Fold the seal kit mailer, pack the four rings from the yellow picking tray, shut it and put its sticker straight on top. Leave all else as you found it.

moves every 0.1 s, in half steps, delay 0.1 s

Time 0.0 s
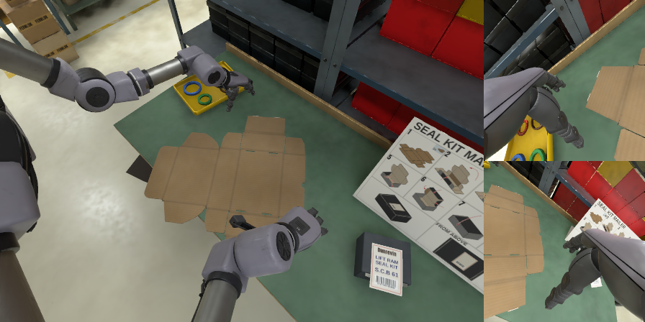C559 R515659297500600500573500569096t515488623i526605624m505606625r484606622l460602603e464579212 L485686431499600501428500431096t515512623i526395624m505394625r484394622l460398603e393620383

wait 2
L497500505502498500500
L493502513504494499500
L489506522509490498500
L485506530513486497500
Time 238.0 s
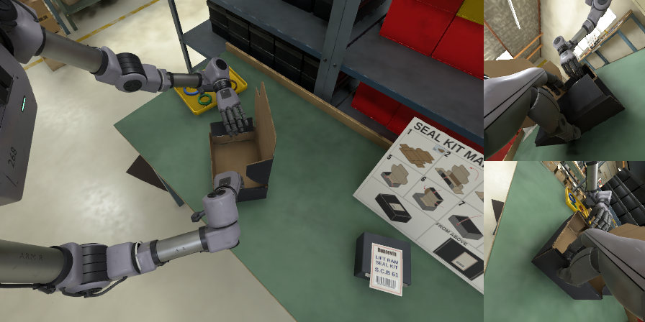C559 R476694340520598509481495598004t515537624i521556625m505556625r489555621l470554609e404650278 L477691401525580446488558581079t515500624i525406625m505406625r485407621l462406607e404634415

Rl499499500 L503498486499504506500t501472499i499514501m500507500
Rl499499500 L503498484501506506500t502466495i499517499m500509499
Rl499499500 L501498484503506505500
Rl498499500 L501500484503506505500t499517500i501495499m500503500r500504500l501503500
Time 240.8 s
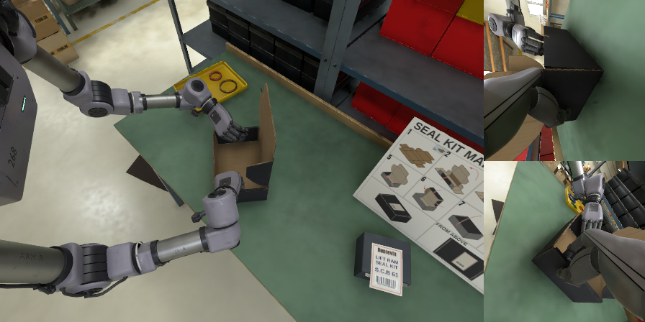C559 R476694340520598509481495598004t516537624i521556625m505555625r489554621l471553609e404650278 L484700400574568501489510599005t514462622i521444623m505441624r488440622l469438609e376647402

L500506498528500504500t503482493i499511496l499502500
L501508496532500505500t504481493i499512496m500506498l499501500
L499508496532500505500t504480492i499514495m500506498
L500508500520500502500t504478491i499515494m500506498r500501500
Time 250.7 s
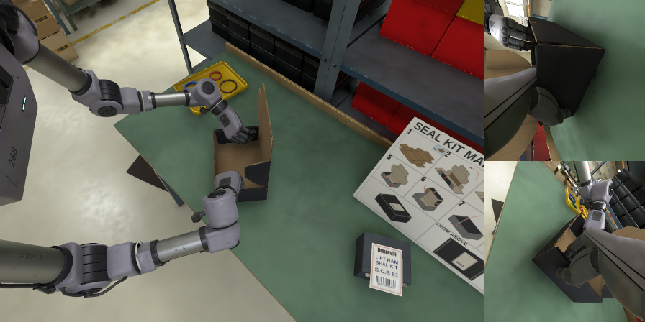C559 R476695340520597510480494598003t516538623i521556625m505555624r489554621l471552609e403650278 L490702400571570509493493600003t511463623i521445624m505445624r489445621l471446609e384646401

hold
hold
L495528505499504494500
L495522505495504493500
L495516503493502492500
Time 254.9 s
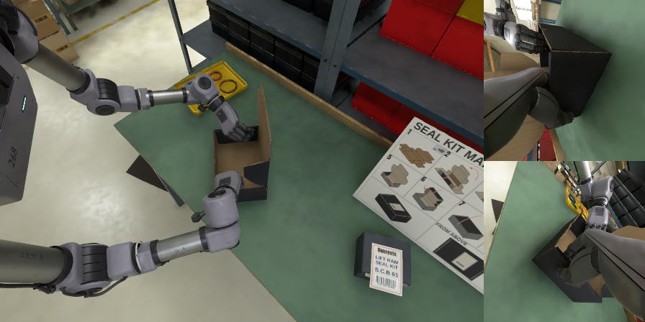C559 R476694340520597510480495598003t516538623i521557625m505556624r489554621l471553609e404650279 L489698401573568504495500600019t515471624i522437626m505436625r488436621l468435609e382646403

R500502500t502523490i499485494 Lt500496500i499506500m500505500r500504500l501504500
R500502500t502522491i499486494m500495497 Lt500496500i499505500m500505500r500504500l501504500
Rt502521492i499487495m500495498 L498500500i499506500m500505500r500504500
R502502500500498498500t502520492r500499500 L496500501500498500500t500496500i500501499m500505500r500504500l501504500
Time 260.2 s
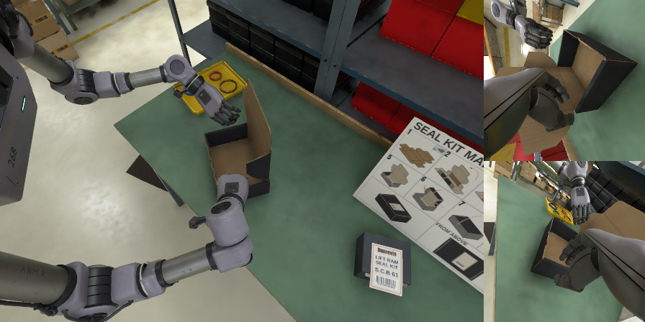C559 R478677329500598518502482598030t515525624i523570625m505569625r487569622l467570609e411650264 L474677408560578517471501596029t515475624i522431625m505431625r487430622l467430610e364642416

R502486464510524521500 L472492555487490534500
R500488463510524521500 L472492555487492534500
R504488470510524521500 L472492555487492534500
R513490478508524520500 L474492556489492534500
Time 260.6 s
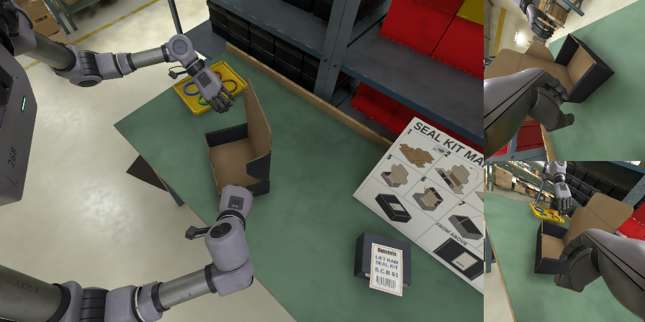C559 R478674322490596526521477595030t515525624i523570625m505569625r487569622l467570609e411649255 L468676418541591512465503594029t515475624i522431625m505431625r487430622l467430610e366637425

R516490485508526522500 L473492558489492534500
R515490487510524522500 L474494554489492532500
R513492486510524521500 L474494554489490532500
R516492485510526521500 L474494556487490534500
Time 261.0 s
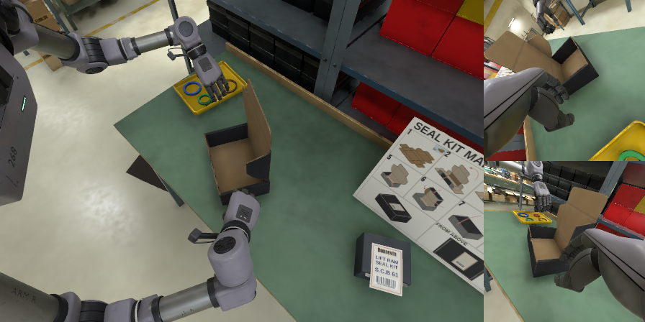C559 R481671319479591536545476586030t515525624i523570625m505569625r487569622l467570609e412647248 L461675432513599504458501591029t515475624i522431625m505431625r487430622l467430610e372630434

R513490486510524521500 L478494544490494527500
R513490486510524521500 L490498518495498513500
R514492484510524521500 L498502502
R514492484510524521500
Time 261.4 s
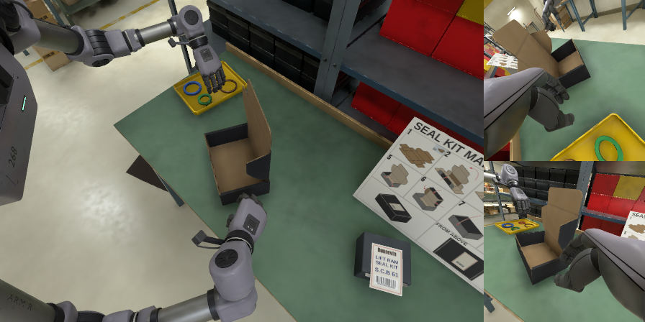C559 R483669316473584546561478576030t515525624i523570625m505569625r487569622l467570609e412646244 L457674438500600499455501589029t515475624i522431625m505431625r487430622l467430610e376627436

R515490487510526522500
R513490488510526522500
R513492486508524520500
R513492486508524520500
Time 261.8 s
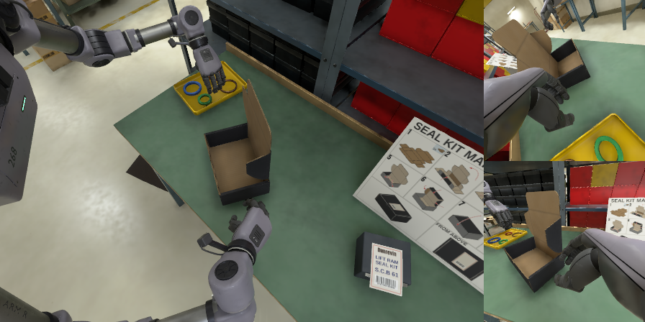C559 R487666313469575559579486559030t515525624i523570625m505569625r487569622l467570609e411645239 L457674438500600499455501589029t515475624i522431625m505431625r487430622l467430610e376627436

R510494490507520516500
R503496495505510507500
hold
hold
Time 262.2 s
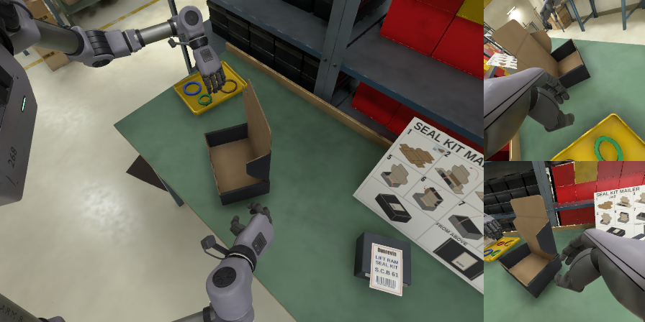C559 R488665312470570565585490551030t515525624i523570625m505569625r487569622l467570609e410644237 L457674438500600499455501589029t515475624i522431625m505431625r487430622l467430610e376627436

hold
Lt500502501i500498501
Lt500509502i501490502m500508496r500505497l500501499
Lt500522502i502477502m500521478r502521485l503514495
Lt500530500i502472500m500523463r502528467l505527481
Lt500528497i502475497m500515459r501524453l506531460
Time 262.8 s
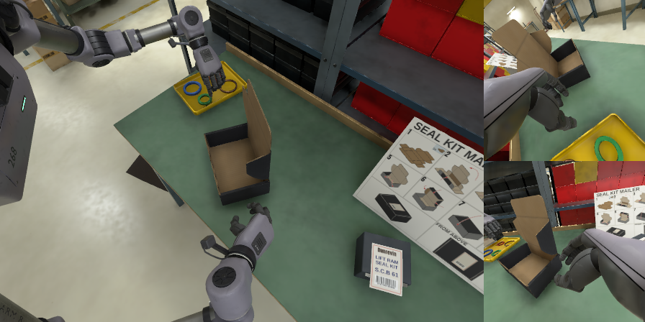C559 R488665312470570565585490551030t515525624i523570625m505569625r487569622l467570609e410644237 L457674438500600499455501589044t515489626i524415628m505446612r488444613l469438607e376627436

Lr500508462l503518458
Lm500502489r500502480l501506472
Lm500501494r500501494l500499489
Lr500500496l500500496
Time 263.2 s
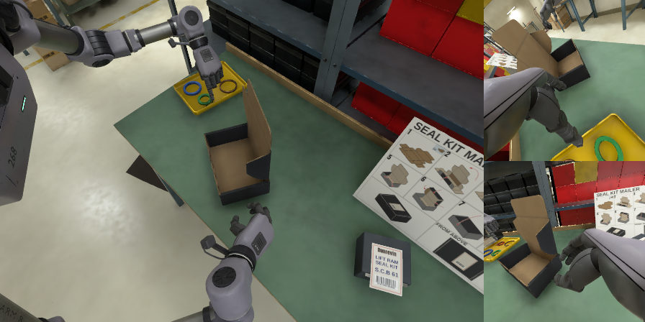C559 R488665312470570564585490551030t515525624i523570625m505569625r487569622l467570609e410644237 L457674438500600499455501589069t515511623i525399626m505456578r489461569l473463562e376627436

L500500502500498500500t500495501i500499500l500499497
L501502513500486500500t501491501i500503500
L502506527500472500500t500488501i499506500
L503508533500466498500t500489499i499509499
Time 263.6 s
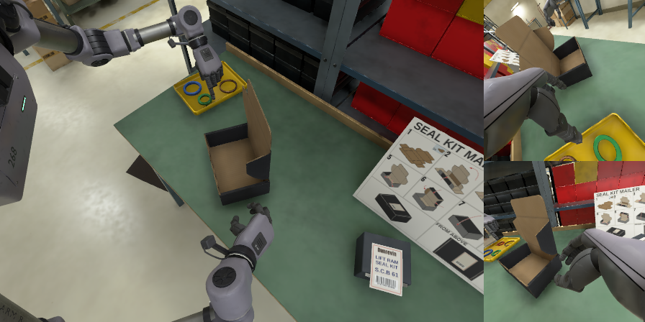C559 R488665312470570565585490551030t515525624i523570625m505569625r487569622l467570609e410644237 L458675441500600500446500584059t515503624i525402626m505456575r489460566l473462560e374626437

L503508533500464498500t500489494i499510498
L505508534500464498500t500489489i499510493
L503506533500464498500t500489486i499510489
L503506533500464498500t500490489i499510486
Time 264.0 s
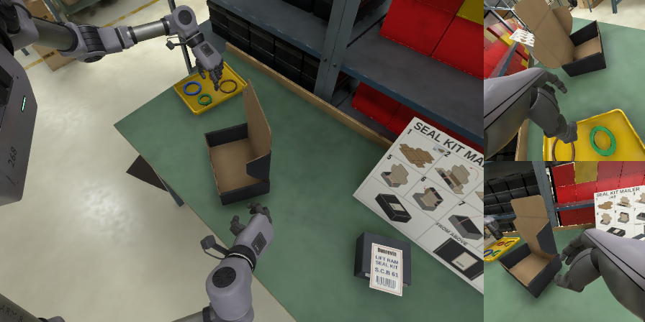C559 R488665312470570565585490551030t515525624i523570625m505569625r487569622l467570609e410644237 L459676448501600500425501566037t515488614i524417620m505456575r489460566l473462560e369624440

L503508531500466498500t500490494i499509490
L505508532500466498500t500489498i499510495
L503508533500464498500t500493500i499510499
L503506533500464498500t500496500i499505500
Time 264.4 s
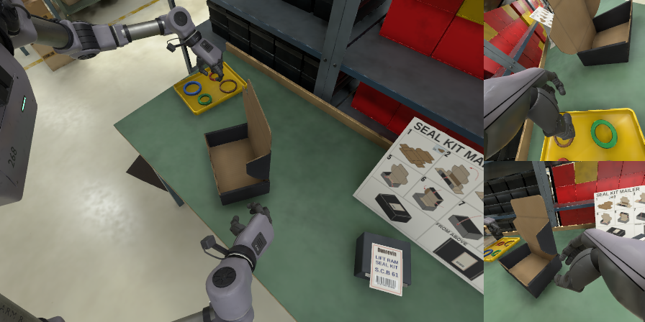C559 R488665312470570565585490551030t515525624i523570625m505569625r487569622l467570609e410644237 L459678455502600500410502544019t515476609i523429610m505456575r489460566l473462560e365623441

L503506531500464498500i499505500
L503508531500466500500i500502500
L503508533500466500500
L505506534500464498500t500502500i500501500
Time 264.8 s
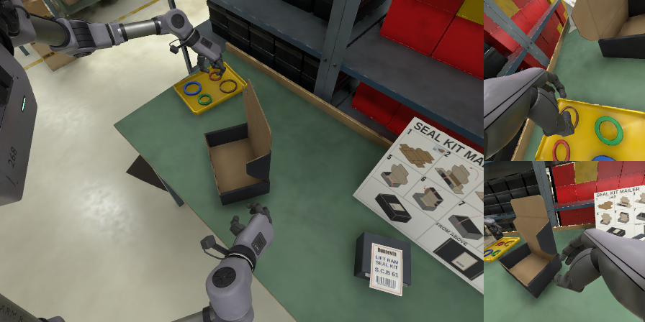C559 R488665312470570564585490551030t515525624i523570625m505569625r487569622l467570609e410644237 L460679462502600500402502518015t515475609i523433610m505456575r489460566l473462560e363621442

L505508534500464498500t501498499i500505498m500500498r500500499l500500499
L503508533500464498500t500498500i500500499m500501500r500501500l500501500
L503508531500464498500t500498500i500499500
L503508533500464498500m500500501
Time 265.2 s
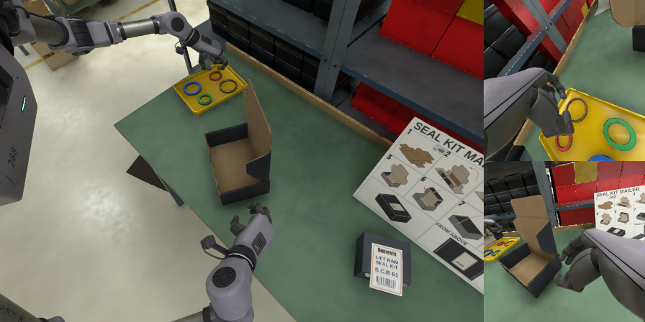C559 R488665312470570565585490551030t515525624i523570625m505569625r487569622l467570609e410644237 L461681470504600500401504490013t516474608i523434609m505457574r489460566l473463559e362621442

L503506531500468498500
L504502521500478500500r500499500l500499500
hold
hold
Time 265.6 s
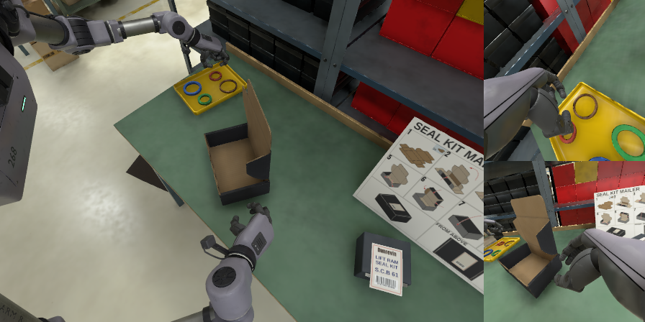C559 R488665312470570565585490551030t515525624i523570625m505569625r487569622l467570609e410644237 L462682475504600501403504474014t515474608i523433609m505456575r489460566l473462560e363620443

hold
L498536500
L500572500
L501586496
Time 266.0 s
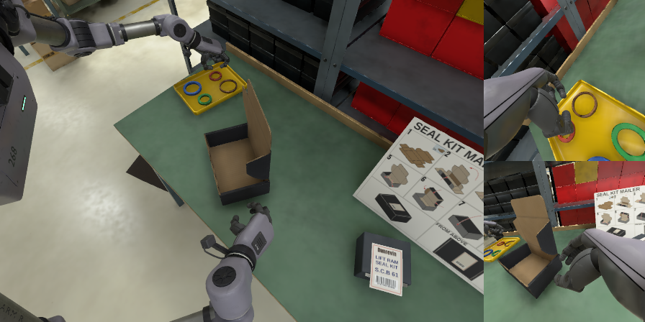C559 R488665312470570564585490551030t515525624i523570625m505569625r487569622l467570609e410644237 L462689475504600501403504474014t515474608i523433609m505456575r489460566l473462560e365624440

L500582500
L500572502
L500558500
L500546500
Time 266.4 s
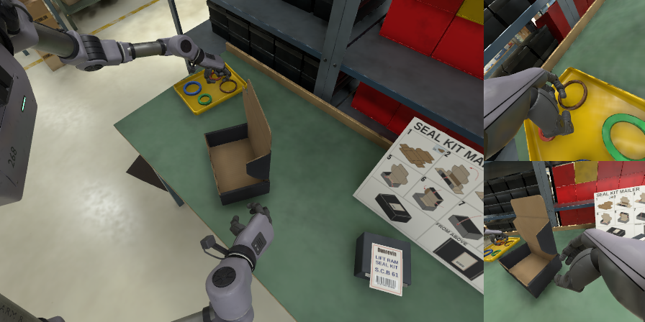C559 R488665312470570564585490551030t515525624i523570625m505569625r487569622l467570609e410644237 L462705474504600500403504475014t515474608i523433609m505456575r489460566l473462560e372630433

L500532500
L500516500
hold
hold
Lt500499501i500502500
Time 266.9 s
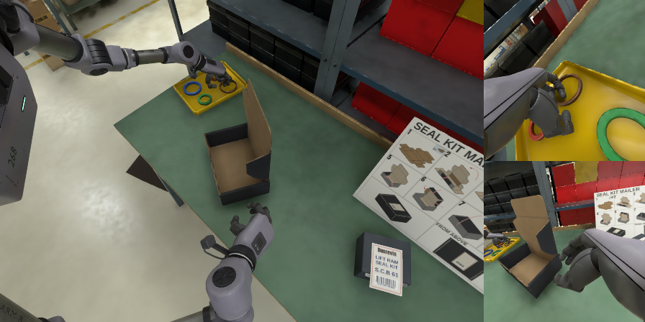C559 R488665312470570565585490551030t515525624i523570625m505569625r487569622l467570609e410644237 L462709475504600501403504474014t516474608i523433609m505456575r489460566l473462560e374632431

Lt500496501i500505500
hold
Li500505500
Li500505500
Lt500498500i500505500
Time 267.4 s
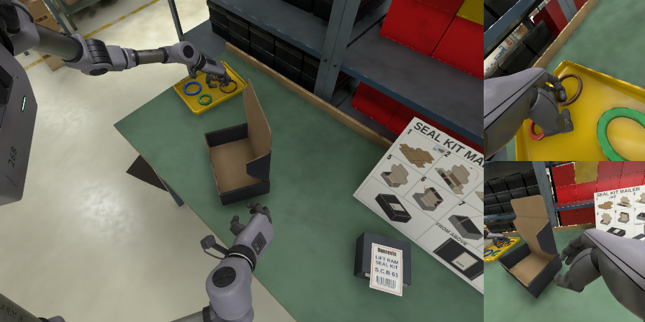C559 R488665312470570565585490551030t515525624i523570625m505569625r487569622l467570609e410644237 L462709475504600501403504474008t516470608i522439610m505456575r489460566l473462560e374632431

Lt500498501i500505500
Lt500497501i500505500
Lt500497501i500505500
Lt500496501i500505500
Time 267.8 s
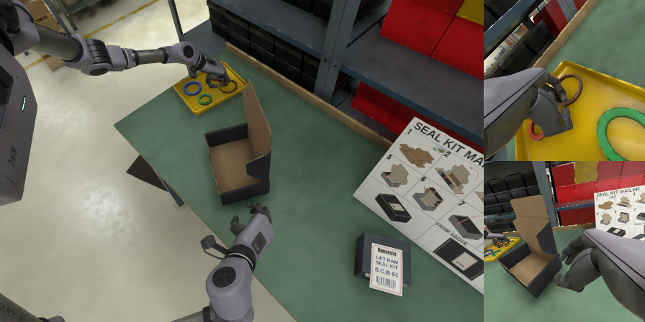C559 R488665312470570565585490551030t515525624i523570625m505569625r487569622l467570609e410644237 L462709475504600501403504474002t516468608i522445610m505456575r489460566l473462560e374632431

Lt500496501i500504500
Lt500496501
Lt500499500i500502499m500500499
Lt500497498i500504497m500500497r500500498l500500498
Lt500494497i499507495r500500497
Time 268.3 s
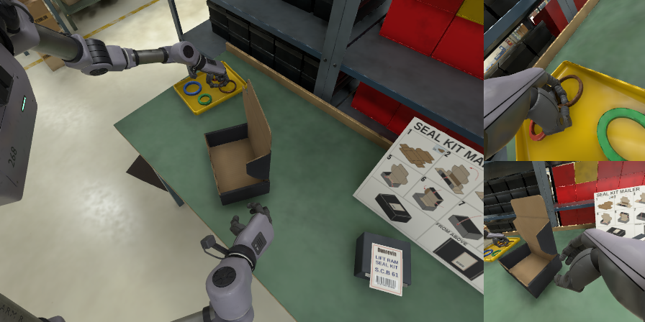C559 R488665312470570565585490551030t515525624i523570625m505569625r487569622l467570609e410644237 L462709475504600501403504474000t516465608i521448610m505456574r489460566l473462560e374632431

Lm500500497l500500497
Lt501493498i500507496m500500497r500500497
L500492500m500500497r500500497l500500498
L498482500m500500497l500500498
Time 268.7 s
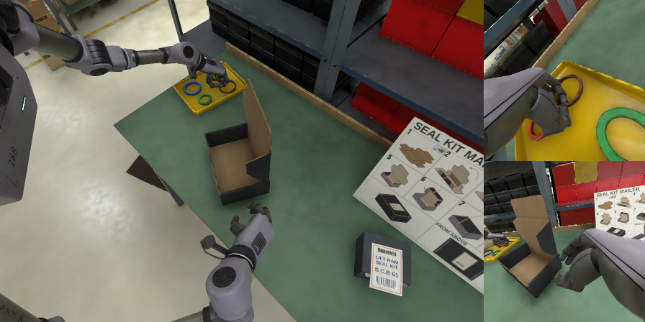C559 R488665312470570565585490551030t515525624i523570625m505569625r487569622l467570609e410644237 L462709474504600501403504474000t515464607i521450609m505456571r489460563l473462557e374632431

L500464500m500500497r500500497l500500498
L500454502
L500448500m500500497r500499497l500499498
L500450500
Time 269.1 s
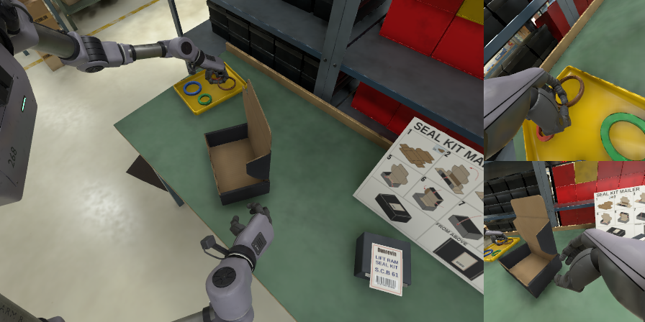C559 R488665312470570565585490551030t515525624i523570625m505569625r487569622l467570609e410644237 L462703474504600501403504474000t515464608i521449609m505456567r489460559l473462555e370630434

L500472500m500500497r500499498l500499498
hold
Lm500499498r500499498l500499498
L500498500
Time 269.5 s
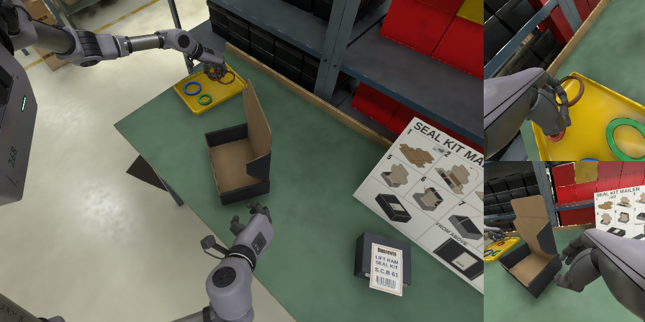C559 R488665312470570564585490551030t515525624i523570625m505569625r487569622l467570609e410644237 L462696474504600501403504474000t515464608i521449609m505456564r488458557l473461552e367627437

hold
L499498494500502500500
L505492458500512500500
L509484420500522500500
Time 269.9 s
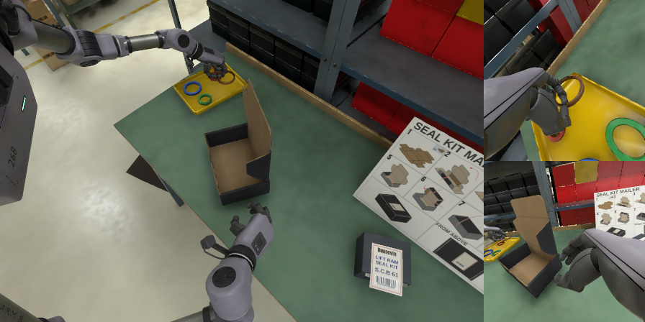C559 R488665312470570565585490551030t515525624i523570625m505569625r487569622l467570609e410644237 L462695473504600501403504476000t515464608i521449609m505455563r488458556l472460551e366627436

L509480402500526500500
L508478397500528500500
L510478398498530500500
L510480398498528502500
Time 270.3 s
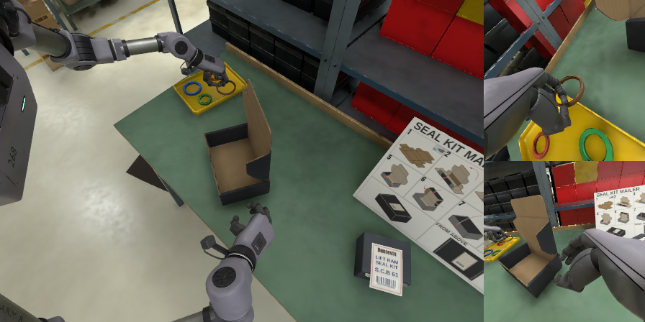C559 R488665312470570564585490551030t515525624i523570625m505569625r487569622l467570609e410644237 L464691452504600501400504496000t515464608i521449609m505455563r488458556l472460551e361630433

L509478400498528502500
L510478398498530500500
L512480398498528500500
L516482397498528500500
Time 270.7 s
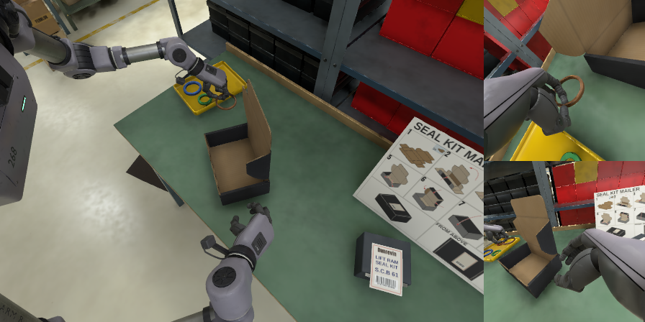C559 R488665312470570564585490551030t515525624i523570625m505569625r487569622l467570609e410644237 L465687433504600500401504514000t515464608i521449609m505455563r488458556l472460551e361633429

L521488402500528500500
L528492400500530502500
L532496400498528502500
R502500500 L533496403498528500500
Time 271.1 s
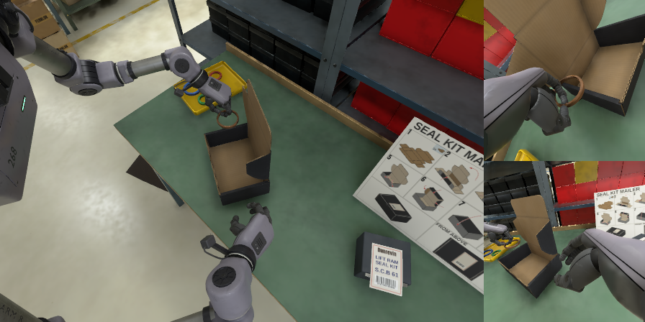C559 R488665312470570564585490551030t515525624i523570625m505569625r487569622l467570609e410644237 L471684407504600499408504538000t515464608i521449609m505455563r488458556l472460551e370643413

L533496405500528500500
L534496401500528500500
L534496401498528500500
L533500403498528500500
